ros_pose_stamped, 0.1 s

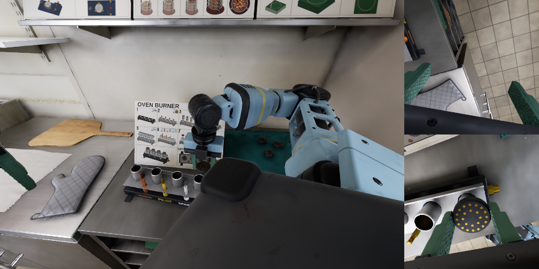R 308 -349 159, 0 0 -100, -92 -40 0, 49. L 431 31 339, 0 0 -100, 0 100 0, 110. Base. Head -55 36. Camera 120 -71 537, 46 -66 -59, -82 -57 0
right_pose: {position: {x: 0.3082, y: -0.3492, z: 0.1594}, orientation: {x: 0.837, y: -0.548, z: 0.002, w: 0.001}}
right_gripper: {position: 0.0486}
left_pose: {position: {x: 0.4314, y: 0.0314, z: 0.3395}, orientation: {x: 0.000, y: 1.000, z: 0.000, w: 0.001}}
left_gripper: {position: 0.1100}
base: {forward: 0.0000, left: 0.0000, turn_left: 0.000}
head: {pan: -0.960, tilt: 0.629}

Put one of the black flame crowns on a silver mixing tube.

right_pose: {position: {x: 0.3137, y: -0.3309, z: 0.1454}, orientation: {x: 0.837, y: -0.547, z: -0.003, w: -0.001}}
right_gripper: {position: 0.0386}
left_pose: {position: {x: 0.4312, y: 0.0312, z: 0.3393}, orientation: {x: 0.000, y: 1.000, z: 0.000, w: 0.001}}
base: {forward: 0.0000, left: 0.0001, turn_left: 0.000}
head: {pan: -0.958, tilt: 0.629}
